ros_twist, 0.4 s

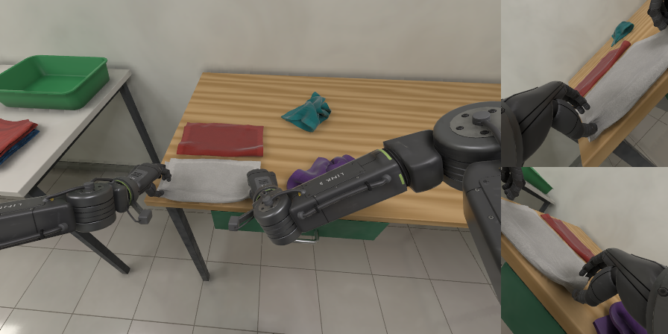R 482 23 831, 36 10 -93, 90 22 38, 25, tips 13 20 104, 18 58 105, 3 58 105, -10 58 102, -23 60 92. L 482 259 831, 36 -7 -93, -91 19 -37, 26, tips 13 -19 105, 17 -57 106, 4 -58 105, -10 -58 102, -23 -59 92. Base. Head 4 48. Camera 132 7 1313, 66 5 -75, 7 -100 0

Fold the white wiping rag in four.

right_twist: {linear: {x: -0.001, y: 0.000, z: 0.001}, angular: {x: 0.00, y: 0.00, z: 0.00}}
right_gripper: {position: 0.008}
right_thumb: {thumb_x: 0.002, thumb_y: 0.034, thumb_z: -0.008}
right_index: {index_x: 0.000, index_y: -0.017, index_z: -0.003}
right_middle: {middle_x: 0.000, middle_y: -0.010, middle_z: -0.002}
right_ring: {ring_x: 0.000, ring_y: -0.010, ring_z: 0.000}
right_little: {little_x: -0.001, little_y: -0.012, little_z: 0.001}
left_twist: {linear: {x: -0.002, y: 0.001, z: 0.001}, angular: {x: 0.00, y: 0.00, z: 0.00}}
left_gripper: {position: 0.025}
left_thumb: {thumb_x: -0.001, thumb_y: -0.006, thumb_z: 0.002}
left_index: {index_x: 0.000, index_y: 0.000, index_z: 0.000}
left_middle: {middle_x: 0.000, middle_y: 0.000, middle_z: 0.000}
left_ring: {ring_x: 0.000, ring_y: 0.000, ring_z: 0.000}
left_little: {little_x: 0.000, little_y: 0.000, little_z: 0.000}
cmd_vel: {linear: {x: 0.000, y: 0.000}, angular: {z: 0.000}}
head: {pan: 0.00, tilt: 0.00}
